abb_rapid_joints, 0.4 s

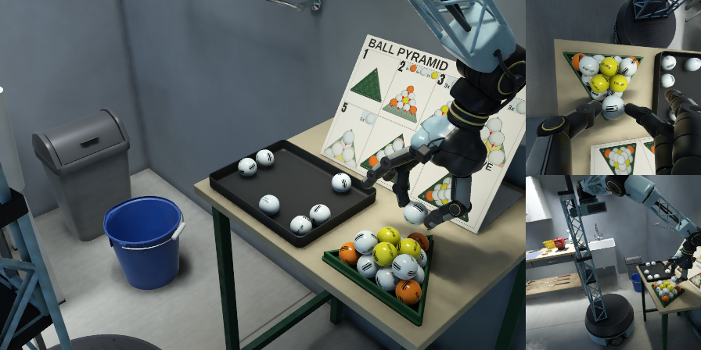R joints 79 92 40 65 -56 59 -106, 434 -587 126, -15 24 -96, 26 95 19, 37, tips 0 -31 176, 30 95 176, 0 29 178, -30 95 176. Torso joints 917. Camera -353 -852 736, 66 51 -56, 59 -80 -3
MoveAbsJ [79.2,92.0,40.3,65.4,-55.6,58.9,-105.5], vmax, fine, tool0;
g_MoveTo 36.6;
Set_thumb [0.0,-31.2,176.0];
Set_index [30.3,94.6,176.3];
Set_middle [0.0,28.7,178.0];
Set_ring [-30.3,94.8,176.2];
Set_torso [917.1];

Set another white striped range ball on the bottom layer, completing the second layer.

MoveAbsJ [78.9,92.6,40.1,64.8,-55.6,58.7,-105.5], vmax, fine, tool0;
g_MoveTo 21.8;
Set_thumb [0.0,-23.0,174.0];
Set_index [30.3,94.3,176.4];
Set_middle [0.0,16.6,174.3];
Set_ring [-30.3,94.9,176.1];
